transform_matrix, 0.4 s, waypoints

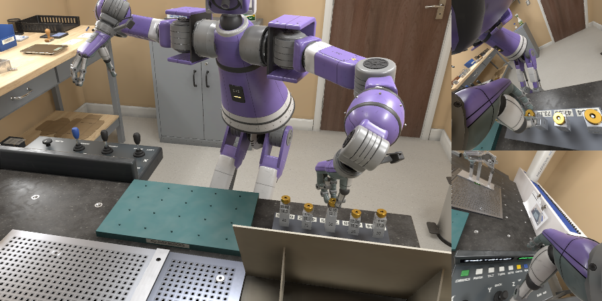R 351 -332 272, 0 0 -100, 95 -30 0, 96, tips 15 -12 123, 21 106 124, 4 106 125, -13 107 122. L 408 456 115, 0 0 -100, 69 72 1, 12, tips 21 -32 124, 25 -61 126, 5 -57 125, -10 -43 55. Camera 1225 640 695, -76 -44 -48, -50 87 -1
right matrix: 0.297 0.955 0.003 0.351 0.955 -0.297 0.000 -0.332 0.001 0.003 -1.000 0.272; gripper: 0.096; thumb: 0.015 -0.012 0.123; index: 0.021 0.106 0.124; middle: 0.004 0.106 0.125; ring: -0.013 0.107 0.122
left matrix: -0.725 0.689 0.004 0.408 0.689 0.725 0.003 0.456 0.000 0.005 -1.000 0.115; gripper: 0.012; thumb: 0.021 -0.032 0.124; index: 0.025 -0.061 0.126; middle: 0.005 -0.057 0.125; ring: -0.010 -0.043 0.055

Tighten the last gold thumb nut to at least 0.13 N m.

right matrix: 0.297 0.955 0.004 0.350 0.955 -0.297 0.000 -0.332 0.001 0.003 -1.000 0.272
left matrix: -0.720 0.694 0.003 0.407 0.694 0.720 0.004 0.456 0.001 0.005 -1.000 0.116; gripper: 0.020; thumb: 0.020 -0.027 0.124; index: 0.026 -0.067 0.126; middle: 0.005 -0.063 0.125; ring: -0.010 -0.043 0.056
